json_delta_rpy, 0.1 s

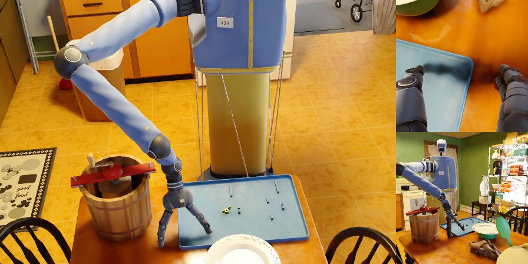R 827 -205 36, 48 15 -86, 31 -95 1, 152, tips 0 -92 177, 15 90 178, -15 90 178. Base. Camera 1951 -16 1436, -77 -8 -63, -6 100 -5

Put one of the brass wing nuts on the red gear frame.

{}
